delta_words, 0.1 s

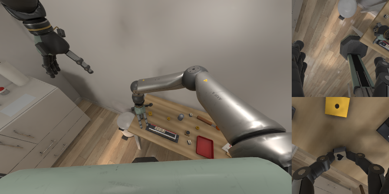R -42 700 355, 1 100 -3, 33 -3 -94, 18, tips 0 -19 145, 23 102 130, 0 17 147, -23 99 132. L -318 263 345, 0 100 0, 100 0 4, 126, tips 0 76 145, 23 -74 147, 0 -74 147, -23 -74 147. Base. Camera 727, 0 79 61, 100 0 0

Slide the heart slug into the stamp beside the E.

R right 0 close 16t500506498i500494505m500490496r500494505 L right 0 tipaway 0 B500500500
